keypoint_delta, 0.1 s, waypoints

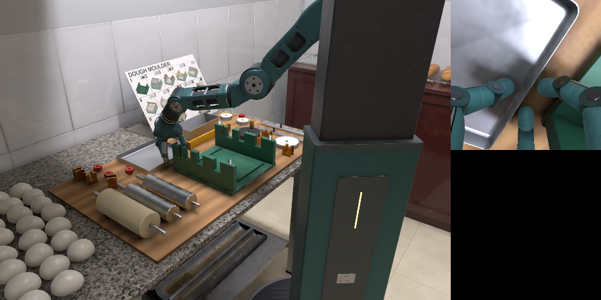R -201 607 1162, 1 100 0, 77 -1 -64, 30, tips 0 -23 152, 20 12 152, -20 11 152. Base. Camera 644, -1 44 90, 100 1 0

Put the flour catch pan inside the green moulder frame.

R500506500499501501499501500i501500500m499500500 B501500500
